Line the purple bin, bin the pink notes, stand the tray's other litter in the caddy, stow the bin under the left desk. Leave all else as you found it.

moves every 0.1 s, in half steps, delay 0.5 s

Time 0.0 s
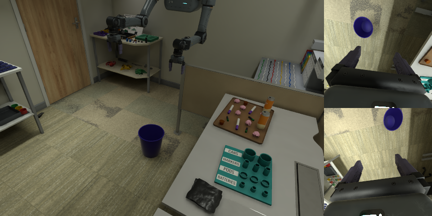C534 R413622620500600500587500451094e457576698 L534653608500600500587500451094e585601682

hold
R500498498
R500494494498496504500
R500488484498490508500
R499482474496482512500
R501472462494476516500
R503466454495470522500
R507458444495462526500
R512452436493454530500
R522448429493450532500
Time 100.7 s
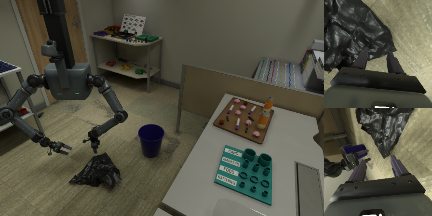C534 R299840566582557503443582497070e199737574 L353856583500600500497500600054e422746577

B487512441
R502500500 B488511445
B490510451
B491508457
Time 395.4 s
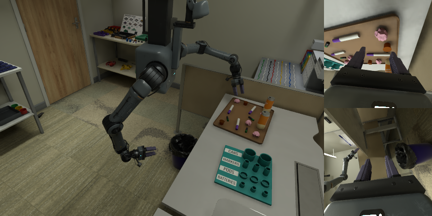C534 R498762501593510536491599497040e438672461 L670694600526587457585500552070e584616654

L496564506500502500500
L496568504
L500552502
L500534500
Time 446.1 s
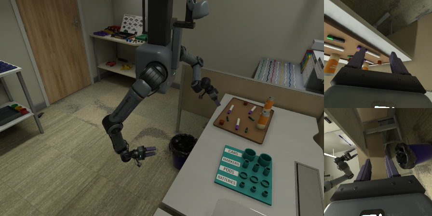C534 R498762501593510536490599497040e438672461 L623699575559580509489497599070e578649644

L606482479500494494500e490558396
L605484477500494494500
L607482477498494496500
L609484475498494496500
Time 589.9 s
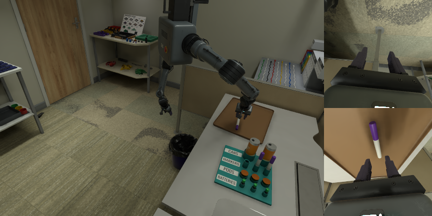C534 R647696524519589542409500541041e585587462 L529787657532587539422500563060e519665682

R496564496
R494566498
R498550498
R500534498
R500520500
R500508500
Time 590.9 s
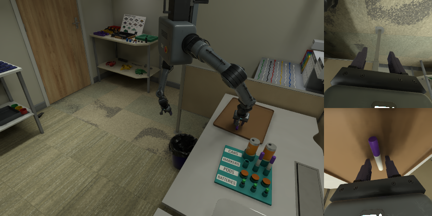C534 R646711524519589542409500541041e591594464 L529787657532587539422500563060e519665682

R500500500
hold
hold
R500500500500498500493
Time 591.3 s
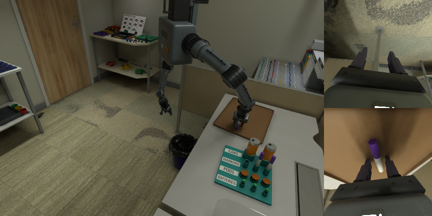C534 R646712524519589541409500542041e591595464 L529787657532587539422500563060e519665682

hold
R500500500500500500493
hold
R500500500500500500493
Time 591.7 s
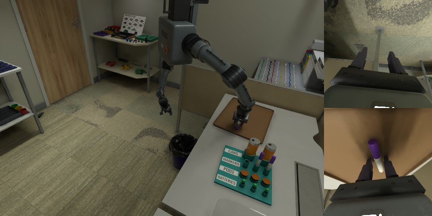C534 R646712524519589541409500542034e591595464 L529787657532587539422500563060e519665682

hold
R500500500500500500493
hold
hold
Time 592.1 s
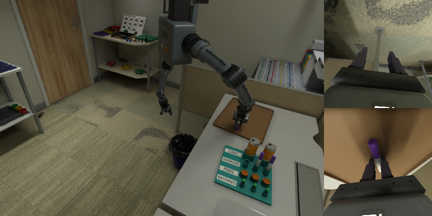C534 R646712524519589541409500542020e591595464 L529787657532587539422500563060e519665682

R500456496494498500500
R498410490486494498500
R498394480478488497500
R495396476472484497500
R495396478470482497500
R495396476470482497500
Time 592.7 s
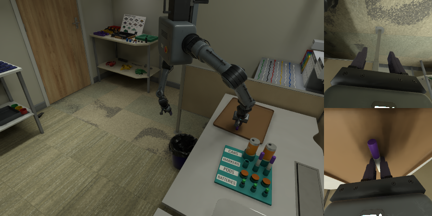C534 R646711524519589541409500541017e590593464 L529788657532587539422500563060e519666682

R495400470468482497500
R493406464468482497500e492494494
R491416456468482495500e490498496
R489426446468484495500
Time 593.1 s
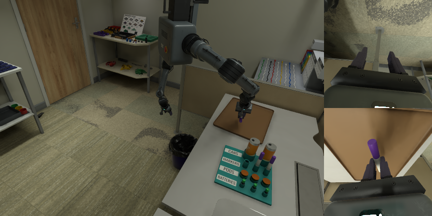C534 R645688520519595527406509532017e582583460 L529788656532587539422500563060e519666682

R487440438468484497500
R484450434470484497500e480480498
R482458426470484497500e466460495
R480466416468484497500e460448497
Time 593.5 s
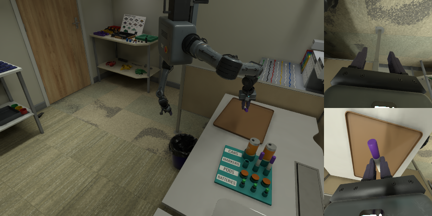C534 R644667513520598507403518516017e579581459 L529787657532587539422500563060e519665682

R478474409468482495500e446434501
R478482403468482495500e436420506
R476488397468482495500e434420514
R475494395470482495500e430436516
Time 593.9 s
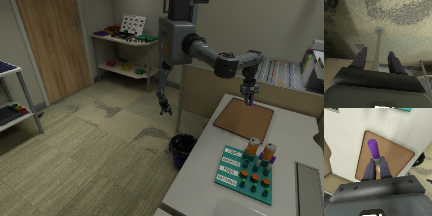C534 R640654499523596487403523499017e573576458 L529787657532587539422500563060e519665682

R475500395470482495500e430458514
R476504399470484495500e436472512
R478512403468484495500
R478520407468482495500
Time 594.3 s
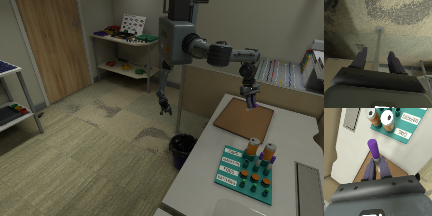C534 R636649481528591469404524483017e564564459 L529787657532587539422500563060e518665681

R480530414470482495500
R482540424470482495500
R489554440470482495500
R493566456472484495500
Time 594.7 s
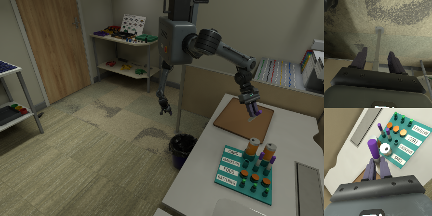C534 R630649456537579451409520463017e547553462 L528787657532587539422500563060e518665681

R495574464472484495500
R495582470472484495500
R495580478476486497500
R496566490486490496500
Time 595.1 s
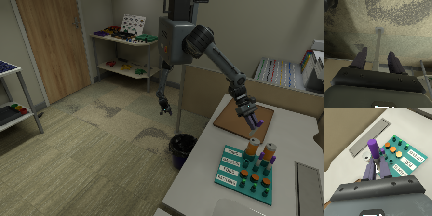C534 R626657438547565440416512448017e544553462 L528787656532587539422500563060e518665681

R500546498494496498500
R502526500
R502514500
R500506500500500500500
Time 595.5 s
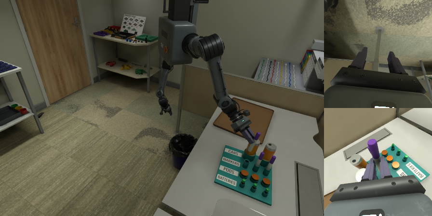C534 R624670430555551434422503438017e558561459 L529787657532587539422500563060e518665681

hold
hold
R502504502
R502510504500498500500
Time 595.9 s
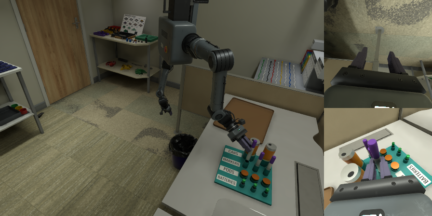C534 R624681428558546433424500435017e569573458 L529787657532587539422500563060e518665681

R502516502
R500520500
R500528500
R500536502
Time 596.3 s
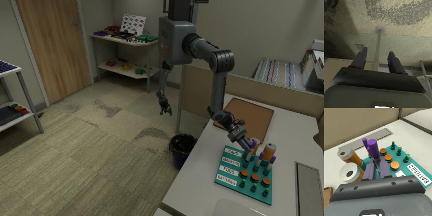C534 R624681428558546433424500435017e569573458 L529787657532587539422500563060e518665681

R500540502
R500540502
R500528502
R502516502
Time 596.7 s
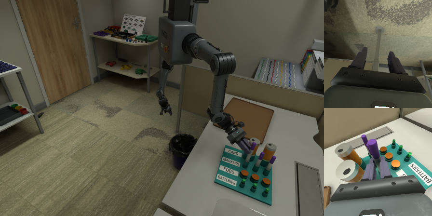C534 R624686428559546433425499434017e572578458 L528787656532587539422500563060e518665681

hold
hold
R500500502502500498500
hold
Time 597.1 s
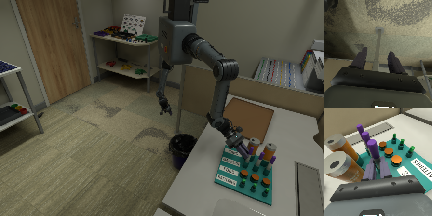C534 R624694428559545433425499434017e577585459 L529787657532587539422500563060e518665681

hold
R502500502500500500511 L503476462502512506505
L506450422504524512500e538502497
L510442404504528512500e548502489
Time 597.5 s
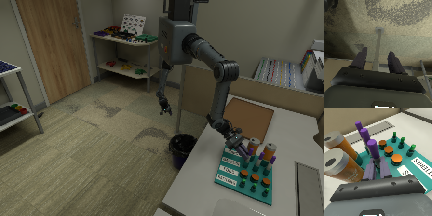C534 R624695428559546433425500434017e577586459 L528788656532587539422500563060e518665681

L512444406506530512500e546504479
L508442406506530514500e541504473
L506442404506528514500
L508444406506528514500
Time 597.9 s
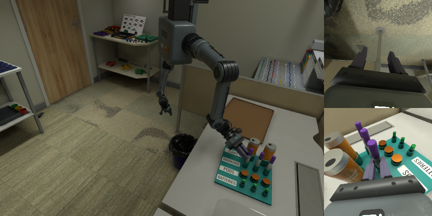C534 R624695428559545433425500434017e578586459 L529782648531587537428496569061e522665681

R500494500 L508444406504530514500
R500466500 L508442408504530514500
R500436500 L508440412506530514500
R498422498e444432491 L506440416506532514500
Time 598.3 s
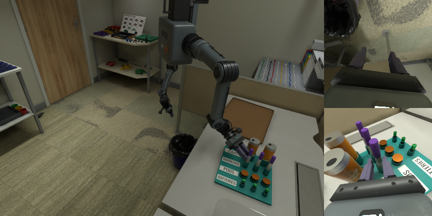C534 R624695429559545433425500434028e577586459 L531769627530589534446487583065e531666676

R496422500502498502532e438430497 L506440424506534514500
R484428504504496504500e440422503 L507442438506534516500
R470434509506496508500e438418511 L507444450506532516500
R456442511512494512500 L505448468506532516500
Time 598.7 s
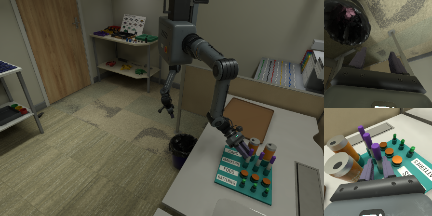C534 R624690429559546433425500434028e576583458 L532758610529591531465479592065e535666670

R444452515516492514500 L504450484504534516500
R436460518516490516500 L504454506504534514500
R438468517514492516500 L507458526506532514500
R462480511510496510500 L505460540506532514500
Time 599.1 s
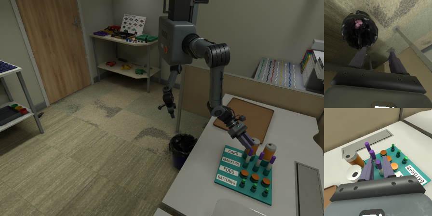C534 R622673429559548435426500433028e563567458 L534745594526592529492472596065e538666662

R486494504504498504500 L503462550506534516500
L503462556506534516500
L503466552506530514500
L503480532504518508500
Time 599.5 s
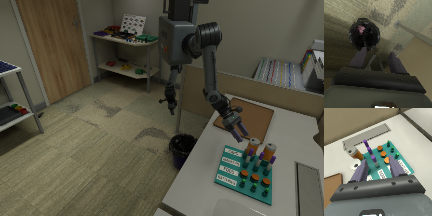C534 R608662433556563445430500428060e549544466 L535733593521594526523469592065e538666667

hold
hold
L500500498
B500500499
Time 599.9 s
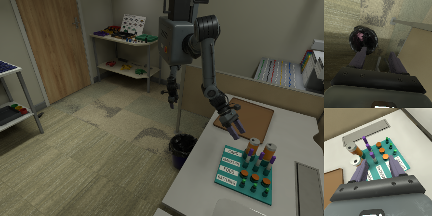C534 R606661434555565447431500428060e548542467 L535725604517595525549470582065e535664680

B499499494
B499497485
B498495474
B497493463
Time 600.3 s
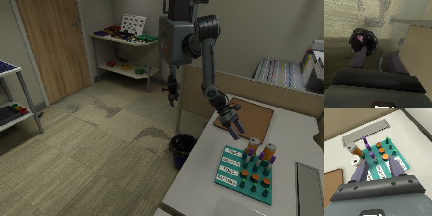C534 R606661434555564447431500428060e548542467 L536724605517595526552470580065e535664682

B496491453
B496490445
B495489437
B494488431
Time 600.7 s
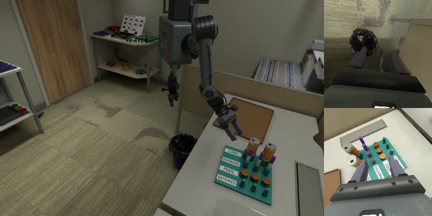C534 R599661429553564445428500431060e543542465 L536724604518595525555469578065e538664680

B494487427
B494486423
B493486422
B493486422
